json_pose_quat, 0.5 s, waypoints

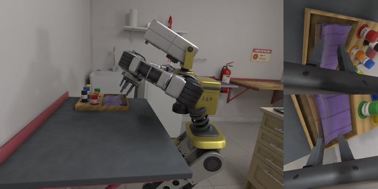R 427 -343 107, 44 25 -86, 85 21 49, 30. L 377 -151 108, 47 12 -87, 85 22 49, 30. Base. Camera 180 867 363, 8 -97 -25, -99 -10 6
{"right": {"position": [0.427, -0.343, 0.107], "rotation": [0.102, 0.579, 0.773, 0.240], "gripper": 0.030}, "left": {"position": [0.377, -0.151, 0.108], "rotation": [0.156, 0.592, 0.766, 0.196], "gripper": 0.030}, "base": [0.000, 0.000, 0.000]}

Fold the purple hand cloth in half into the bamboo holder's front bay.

{"right": {"position": [0.426, -0.326, 0.153], "rotation": [0.002, 0.605, 0.788, 0.120], "gripper": 0.050}, "left": {"position": [0.377, -0.135, 0.154], "rotation": [0.061, 0.608, 0.788, 0.075], "gripper": 0.050}}
